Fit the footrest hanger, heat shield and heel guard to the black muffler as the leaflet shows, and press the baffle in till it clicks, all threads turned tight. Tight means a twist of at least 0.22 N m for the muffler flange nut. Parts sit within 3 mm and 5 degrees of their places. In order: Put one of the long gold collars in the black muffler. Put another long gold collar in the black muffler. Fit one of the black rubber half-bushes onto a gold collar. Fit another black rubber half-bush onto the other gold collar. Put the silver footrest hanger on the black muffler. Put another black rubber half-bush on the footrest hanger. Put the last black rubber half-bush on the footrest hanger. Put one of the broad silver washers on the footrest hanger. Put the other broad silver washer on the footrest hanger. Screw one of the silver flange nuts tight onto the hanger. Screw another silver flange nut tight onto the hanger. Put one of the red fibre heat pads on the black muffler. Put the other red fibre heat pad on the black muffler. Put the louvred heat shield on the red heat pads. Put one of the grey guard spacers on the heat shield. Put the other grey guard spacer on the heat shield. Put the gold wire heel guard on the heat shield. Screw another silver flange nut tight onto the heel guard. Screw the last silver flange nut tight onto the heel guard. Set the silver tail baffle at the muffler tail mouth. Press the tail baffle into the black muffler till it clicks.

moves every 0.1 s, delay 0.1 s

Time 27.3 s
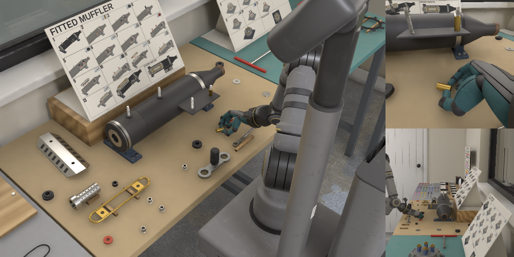C541 R523752536433571478470500595003t515527590i515548591m505537558e566652486

R499490500501500498500t500502500
R497480500502499496500
R493472501505498491500
R490471501507498486500
R488471502509497483500
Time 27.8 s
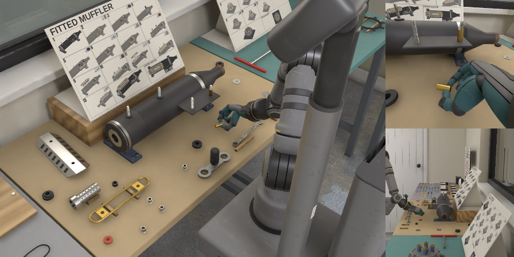C541 R522746537438576481469499595003t515527590i515548591m505537557e564647482

R487471501510497482500
R487472501510496482500
R487472501510496481500
R487472502510496481500
R487472502510497481500
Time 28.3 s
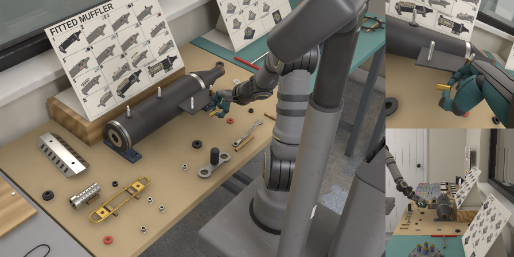C541 R517734537464593491463494593003t515527590i515548591m505537557e556636467

R487473501510497482500
R487474501510497482500
R489476501510497483500
R490478502509497485500
R490480502508497487500
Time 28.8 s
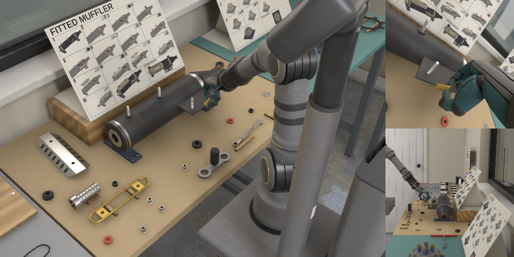C541 R513722538491599505456492590003t515527590i515548591m505537557e551632454

R490482502507497487500
R491484501507498487500
R491487501508498486500
R491492501509498484500
R489496502510497483500
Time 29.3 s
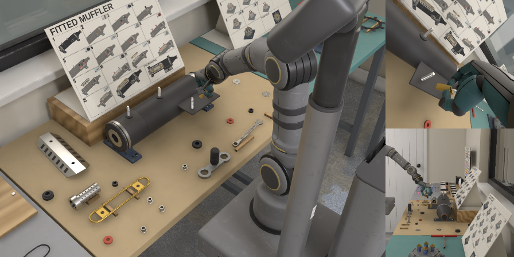C541 R509715538511598516451491586003t515527590i515548591m505537557e549631449

R488499503511497482500
R488500503511497481500
R488500502511497481500
R488501502511497481500
R488501502511497482500
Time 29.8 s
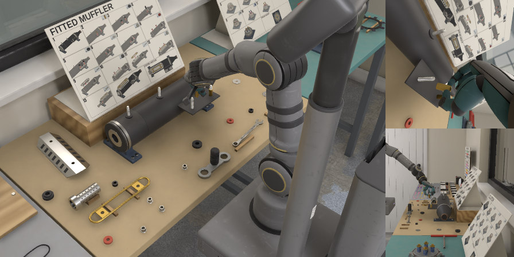C541 R505714540537587532444493583003t515527590i515548591m505537557e544632451

R488501502510497483500
R490501501508497485500
R493501501506498489500
R496500500504499494500
R499500500
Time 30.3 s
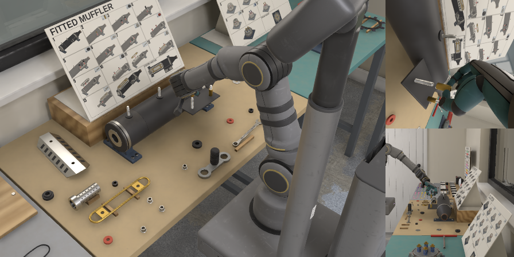C541 R501714541554572545440496580003t515527590i515548591m505537557e537634454

R500500500
hold
hold
R501500501498500500500
R501501503495500500500
R501502504494500501500
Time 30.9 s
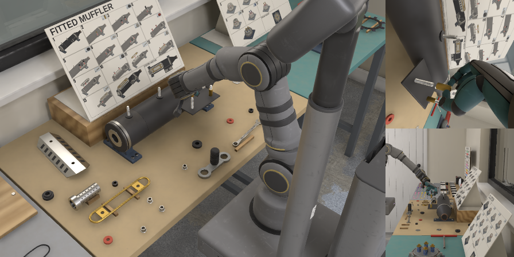C541 R501714541555571544440497580003t515527590i515548591m505537557e537634454

R500504503
R500506501498500500500
R500507500
R500507500
R500507500
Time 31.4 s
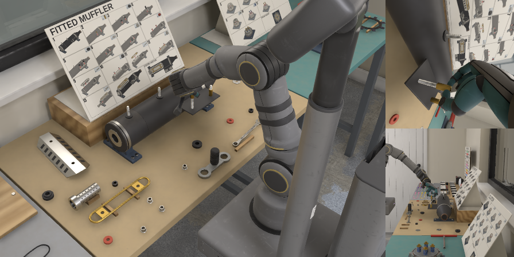C541 R501717541554573541440500580003t515527590i515548591m505537557e536635455

R500507501
R500507501
R500506501
R500506500
R500506500
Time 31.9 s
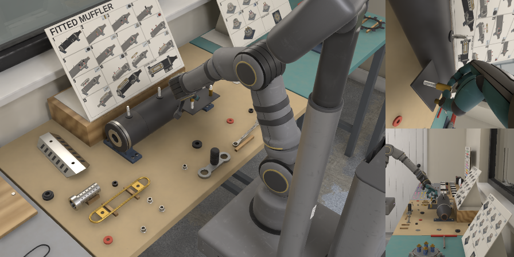C541 R501720541554573541440500580003t515527590i515548591m505537557e535636456

R500507500
R500507501
R501507501
R501506500
R500506500
